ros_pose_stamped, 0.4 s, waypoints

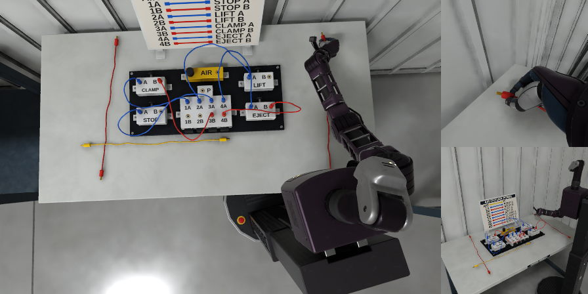R 597 -318 897, 65 -8 -75, -6 -100 5, 3, tips 13 28 104, 14 50 105, 6 37 53, -8 34 48, -18 34 44. Base. Camera 168 228 2113, 11 -2 -99, -27 -96 -1
pose: {position: {x: 0.5966, y: -0.3181, z: 0.8965}, orientation: {x: 0.936, y: -0.019, z: 0.351, w: 0.035}}
gripper: {position: 0.0028}
thumb: {thumb_x: 0.0133, thumb_y: 0.0283, thumb_z: 0.1043}
index: {index_x: 0.0136, index_y: 0.0499, index_z: 0.1052}
middle: {middle_x: 0.0055, middle_y: 0.0375, middle_z: 0.0535}
ring: {ring_x: -0.0080, ring_y: 0.0343, ring_z: 0.0483}
little: {little_x: -0.0178, little_y: 0.0344, little_z: 0.0435}
base: {forward: 0.0000, left: 0.0000, turn_left: 0.000}

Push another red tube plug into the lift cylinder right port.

pose: {position: {x: 0.5816, y: -0.2752, z: 0.9424}, orientation: {x: 0.909, y: 0.226, z: 0.317, w: 0.147}}
gripper: {position: 0.0000}
thumb: {thumb_x: 0.0163, thumb_y: 0.0516, thumb_z: 0.0944}
index: {index_x: 0.0176, index_y: 0.0277, index_z: 0.0942}
middle: {middle_x: 0.0055, middle_y: 0.0375, middle_z: 0.0533}
ring: {ring_x: -0.0090, ring_y: 0.0351, ring_z: 0.0475}
little: {little_x: -0.0176, little_y: 0.0344, little_z: 0.0433}
